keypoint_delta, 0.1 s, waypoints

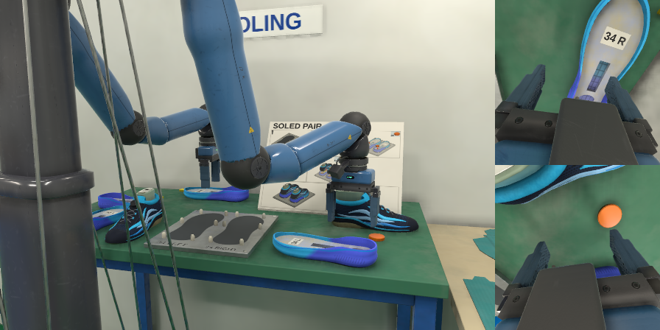R 251 304 988, 0 100 0, 88 0 -48, 94. L -130 286 1383, 0 100 0, 24 0 97, 94. Base. Camera 1205, 0 17 99, 100 2 0

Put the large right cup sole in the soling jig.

R500501500 L526501526508500498491500503 B500500500
